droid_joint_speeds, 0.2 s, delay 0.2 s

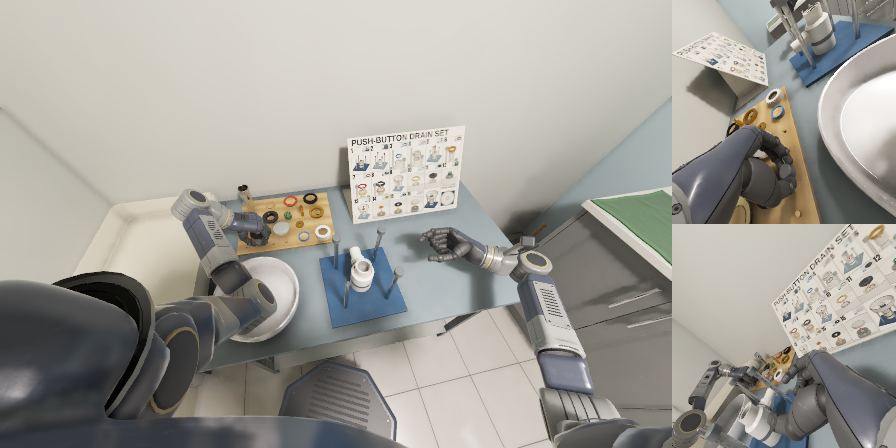R joints 57 38 -63 62 118 -82 -11, 477 -149 150, -42 90 -14, 90 43 0, 28, tips 15 17 124, 15 76 125, 7 44 74, -10 40 66, -22 39 59. L joints 16 32 35 75 20 -109 -96, 454 366 36, 0 0 -100, -57 82 0, 15, tips 15 -32 124, 23 -61 125, 6 -62 125, -10 -40 60, -21 -40 54. Torso joints 629. Base. Head 13 52. Camera 107 18 664, 60 14 -79, 23 -97 0

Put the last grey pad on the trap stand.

[-0.01, 0.00, 0.00, -0.02, 0.00, 0.00, -0.01, 0.72, 0.000, 0.000, 0.000, 0.000, 0.000, 0.000, 0.000, 0.000, 0.000, 0.000, 0.000, 0.000, 0.000, 0.000, 0.000, -0.79, -0.40, 0.31, 1.20, 0.15, -0.10, 1.11, 1.00, 0.000, 0.000, 0.000, 0.000, 0.000, 0.000, 0.000, 0.000, 0.000, 0.000, 0.000, 0.000, 0.000, 0.000, 0.000, 0.004, 0.000, 0.000, 0.00, 0.00, 0.00]
